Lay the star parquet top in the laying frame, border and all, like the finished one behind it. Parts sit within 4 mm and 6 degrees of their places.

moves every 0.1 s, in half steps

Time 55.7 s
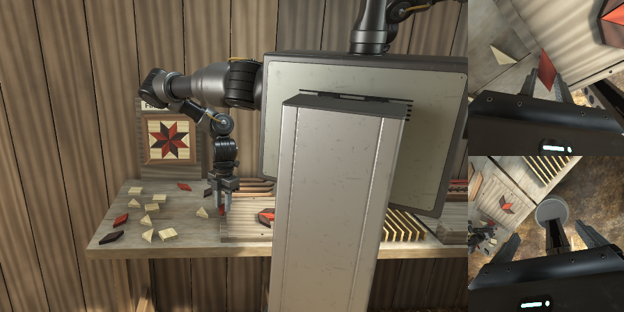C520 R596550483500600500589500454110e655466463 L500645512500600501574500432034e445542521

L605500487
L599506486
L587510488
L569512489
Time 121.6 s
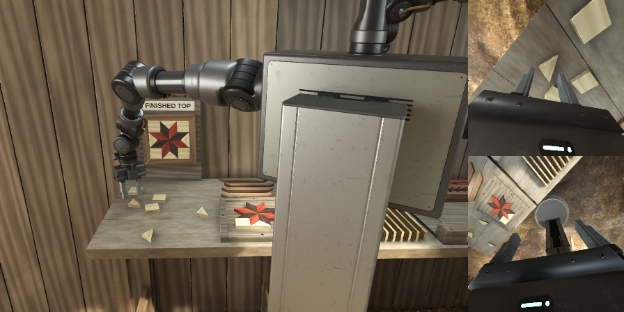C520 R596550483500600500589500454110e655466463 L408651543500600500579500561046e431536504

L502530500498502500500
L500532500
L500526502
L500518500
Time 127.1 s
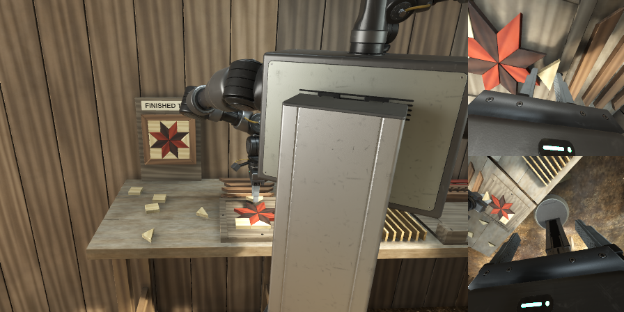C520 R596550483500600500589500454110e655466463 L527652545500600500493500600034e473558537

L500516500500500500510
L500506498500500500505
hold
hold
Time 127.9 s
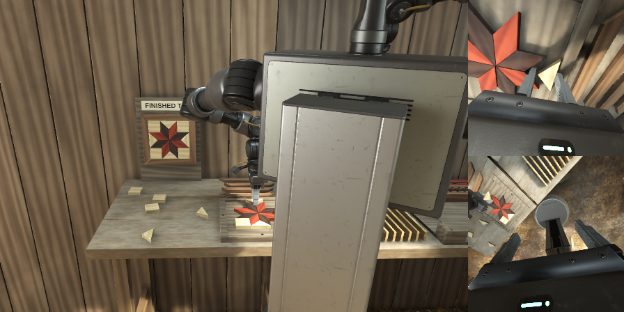C520 R596550483500600500589500454110e655466463 L527654544500600499493501600039e473559537

L500494502478500497500
L500494502472500497500
L500494500472500497500
L502496492482500499500
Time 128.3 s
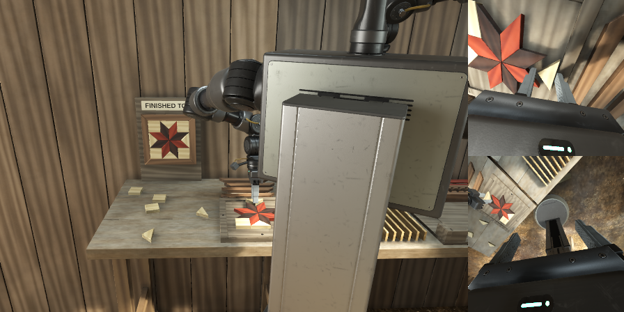C520 R596550483500600500589500454110e655466463 L527653545502598481493519598039e476558538

L503498484
L503498476
L501498474500500500500
L501500476
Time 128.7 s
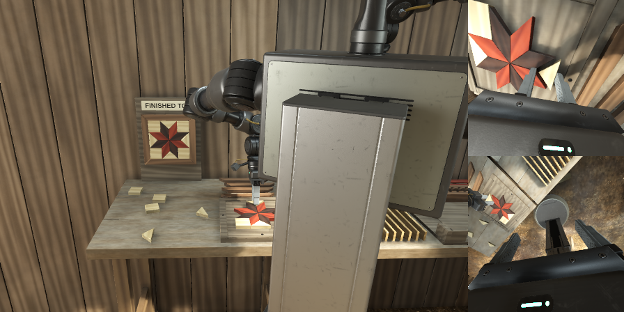C520 R596550482500600500589500454110e655466463 L527653540501598480494521598039e475558538

L501502482
L500500490
L500500494
hold
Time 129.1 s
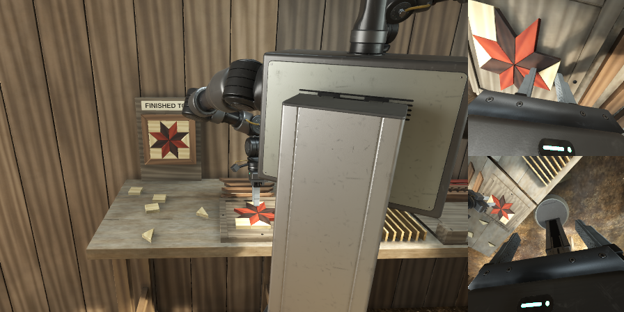C520 R596550483500600500589500454110e655466463 L528653538501598479493521598039e475559538

hold
hold
L500486502
L498474506
L488468507e486470503
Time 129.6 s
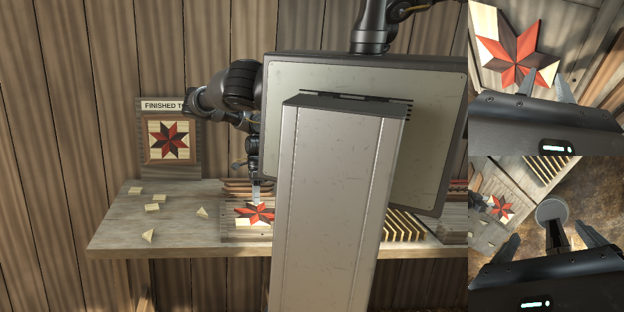C520 R596550483500600500589500454110e655466463 L527651539501598479494521598039e474558538

L474470507500500500523e480460503
L445474514e462460492
L417482520500502502500
L397490526502502504500
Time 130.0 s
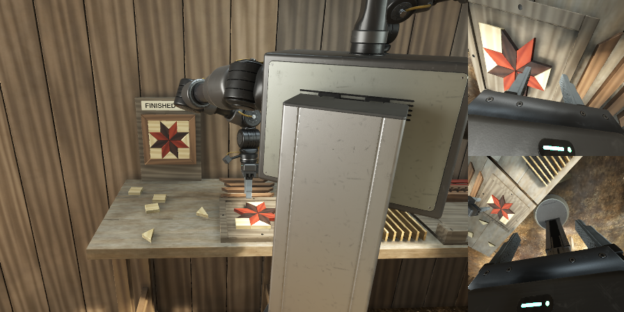C520 R596550483500600500589500454110e655466463 L518646541501598480494520598062e467550536

L389494527504502504500
L387498527506502504500
L385500527506502506500
L387500527506502508500
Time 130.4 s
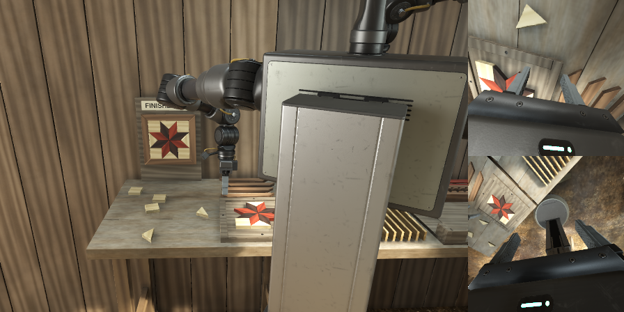C520 R596550483500600500589500454110e655466463 L495645547498598483495517598062e455546529

L387498529508502510500
L387498529508502510500
L387500529508502510500
L385500529508502508500
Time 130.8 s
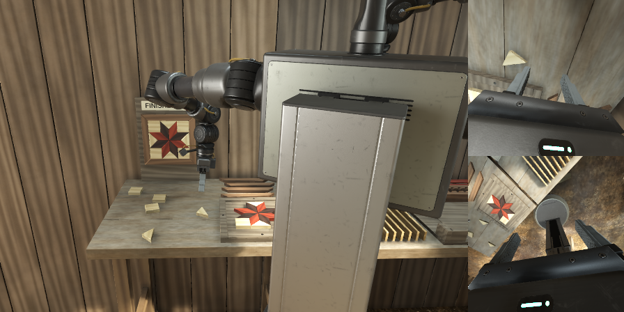C520 R596550483500600500589500454110e655466463 L472645554491599487495512599062e447543523

L387500529508502508500
L387500527508502510500
L387500527510502510500
L389498527508504510500e489486487
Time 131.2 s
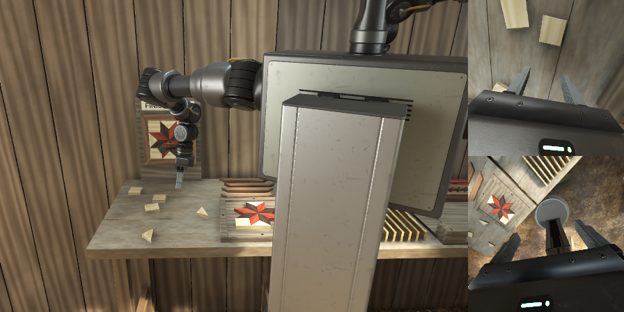C520 R596550483500600500589500454110e655466463 L449645560485599493496507600062e442541519

L385498529508504508500
L387500531508502508500
L387504529506502508500
L391508529506502506500
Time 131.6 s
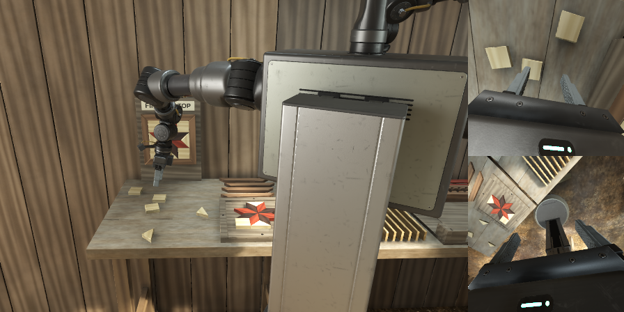C520 R596550483500600500589500454110e655466463 L426645566480598497498502600062e442541518

L393514527
L405518524
L425520521502502502500
L455516514
